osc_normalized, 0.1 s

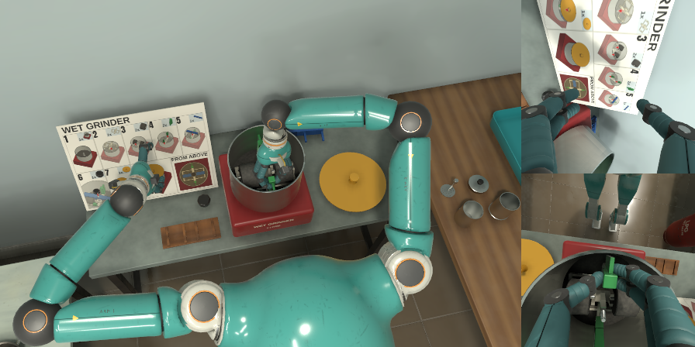R 407 3 248, -24 6 -97, -19 98 10, 10, tips 0 -14 145, 12 13 145, -12 14 146. L 508 310 269, 73 -20 -65, 66 1 75, 81, tips 0 50 145, 12 -49 147, -12 -49 147. Base. Camera -155 161 1402, 45 -10 -89, -19 -98 1

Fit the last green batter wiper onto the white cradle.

[-0.001, -0.001, -0.023, 0.000, 0.000, 0.000, 1.00, 0.000, 0.000, 0.000, 0.000, 0.000, 0.000, 0.000, 0.000, 0.000, 0.000, 0.000, 0.000, 0.000, 0.000, 0.000, -0.29, 0.000, 0.000, 0.000, 0.000, 0.000, 0.000, 0.000, 0.000, 0.000, 0.000, 0.000, 0.000]
